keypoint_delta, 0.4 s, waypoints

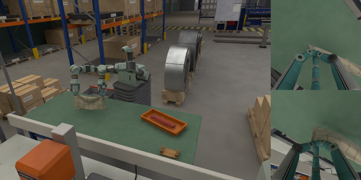R -604 785 1585, -3 93 -36, 99 -2 -15, 0, tips 0 -6 146, 7 2 146, -9 5 146. L -339 784 1550, -4 93 -37, -63 -31 -72, 0, tips 0 4 147, 7 -2 148, -10 -6 147. Base. Camera 1814, -1 43 90, 100 3 0

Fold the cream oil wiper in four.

R514508470477485466542485471t500525483i469484473m532482472 L519508507492466438529505499t500474481i465519467m534521470 B500500500
